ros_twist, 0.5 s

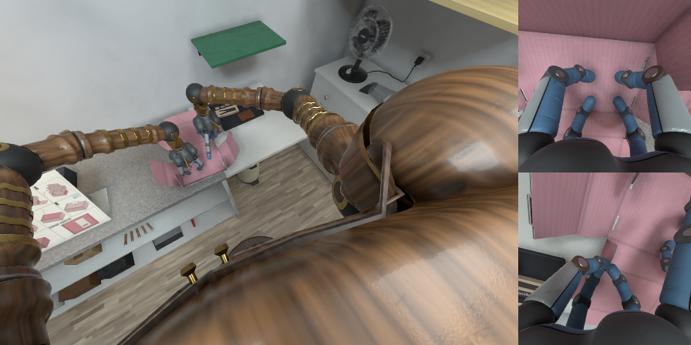R 770 -129 85, 2 -1 -100, 47 88 0, 0, tips 0 0 174, 146 0 157, 0 18 177, -14 2 180. L 692 44 21, 0 0 -100, -71 70 1, 55, tips 0 38 179, 38 2 178, 2 -37 178, -37 0 178. Base. Camera 93 -34 848, 40 -24 -88, -51 -86 0

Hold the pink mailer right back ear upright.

right_twist: {linear: {x: -0.114, y: 0.003, z: -0.028}, angular: {x: 0.03, y: 0.07, z: 0.43}}
right_gripper: {position: 0.000}
right_thumb: {thumb_x: 0.000, thumb_y: 0.000, thumb_z: 0.000}
right_index: {index_x: 0.000, index_y: 0.000, index_z: 0.000}
right_middle: {middle_x: 0.000, middle_y: 0.000, middle_z: 0.000}
right_ring: {ring_x: 0.000, ring_y: 0.000, ring_z: 0.000}
left_twist: {linear: {x: -0.001, y: -0.001, z: 0.001}, angular: {x: 0.00, y: 0.00, z: 0.00}}
left_gripper: {position: 0.057}
left_thumb: {thumb_x: 0.000, thumb_y: 0.000, thumb_z: 0.000}
left_index: {index_x: 0.001, index_y: -0.002, index_z: 0.001}
left_middle: {middle_x: -0.001, middle_y: -0.001, middle_z: 0.002}
left_ring: {ring_x: 0.000, ring_y: 0.000, ring_z: 0.002}
cmd_vel: {linear: {x: 0.000, y: 0.000}, angular: {z: 0.000}}
